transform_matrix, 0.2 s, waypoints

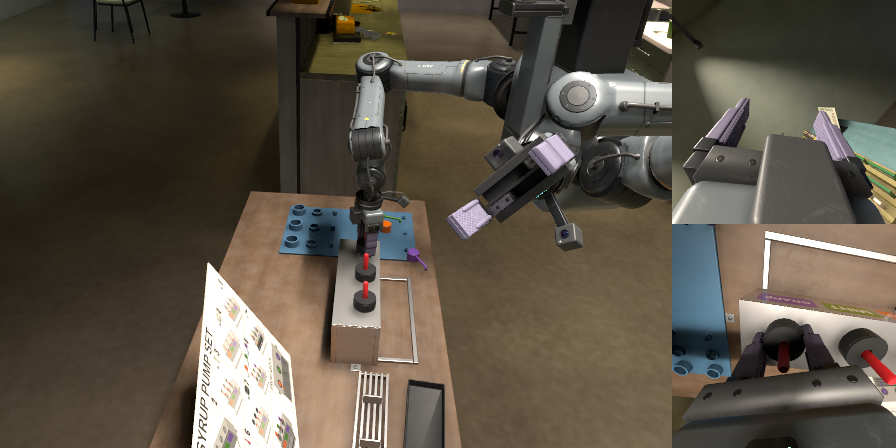R 385 -159 926, 0 0 -100, -12 99 0, 51. L 434 584 1490, 64 74 22, 55 -25 -79, 94. Base. Camera 671 1030 1748, -14 -84 -53, -99 15 3
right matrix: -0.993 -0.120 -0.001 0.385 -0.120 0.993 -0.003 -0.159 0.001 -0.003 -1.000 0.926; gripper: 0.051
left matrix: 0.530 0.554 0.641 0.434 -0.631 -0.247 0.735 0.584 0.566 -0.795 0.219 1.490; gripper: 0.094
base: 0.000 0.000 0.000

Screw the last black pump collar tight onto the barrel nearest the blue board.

right matrix: -0.993 -0.114 0.000 0.385 -0.114 0.993 -0.003 -0.158 0.001 -0.003 -1.000 0.925; gripper: 0.063
left matrix: 0.531 0.554 0.641 0.434 -0.631 -0.246 0.735 0.585 0.565 -0.795 0.219 1.490
